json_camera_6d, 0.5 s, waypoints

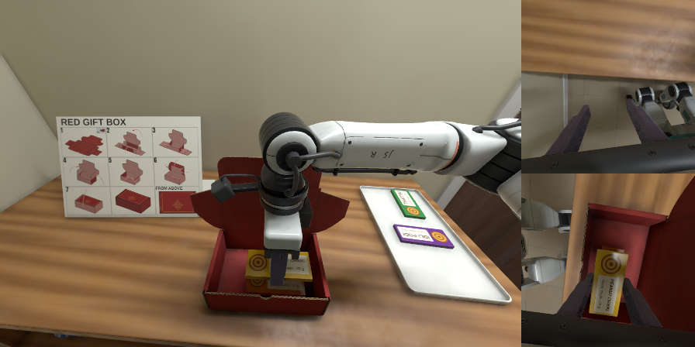R 31 176 380, 0 82 57, 5 -57 82, 55. L -407 181 230, 0 82 57, 99 -8 11, 70. Base. Camera 451, 0 -82 -57
{"right": {"position": [0.031, 0.176, 0.380], "rotation": [-0.999, -0.024, 0.039, 0.046, -0.571, 0.820], "gripper": 0.055}, "left": {"position": [-0.407, 0.181, 0.230], "rotation": [-0.139, -0.568, 0.812, 0.990, -0.080, 0.113], "gripper": 0.070}, "base": [0.000, 0.000, 0.000]}

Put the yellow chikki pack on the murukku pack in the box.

{"right": {"position": [0.032, 0.222, 0.417], "rotation": [-0.999, -0.026, 0.037, 0.046, -0.574, 0.818], "gripper": 0.049}, "left": {"position": [-0.407, 0.181, 0.230], "rotation": [-0.139, -0.568, 0.812, 0.990, -0.080, 0.113], "gripper": 0.070}, "base": [0.000, 0.000, 0.000]}
